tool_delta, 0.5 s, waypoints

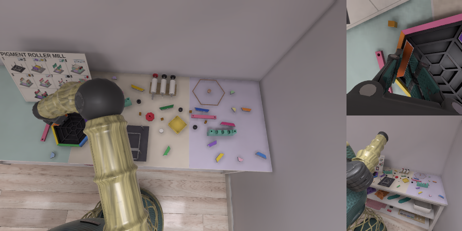R -570 949 325, -25 96 16, 81 29 -51, 18. Base. Camera 1000, 5 93 35, 100 -5 0

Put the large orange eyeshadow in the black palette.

R500503512501500500515 B500500500
